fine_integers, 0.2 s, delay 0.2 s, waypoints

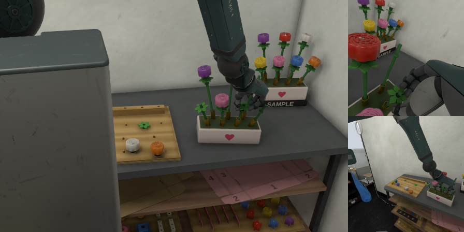R 425 -558 145, 39 4 -92, 4 -100 -2, 27, tips 16 23 125, 24 70 126, 7 60 125. Base. Camera -433 -96 669, 83 -23 -51, -26 -97 2
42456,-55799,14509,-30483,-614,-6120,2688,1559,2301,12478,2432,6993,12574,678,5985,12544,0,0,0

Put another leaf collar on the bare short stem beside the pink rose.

42577,-55817,13920,-30525,-560,-6032,1231,1552,2650,12366,2411,6844,12552,656,5850,12493,-2,-1,-1
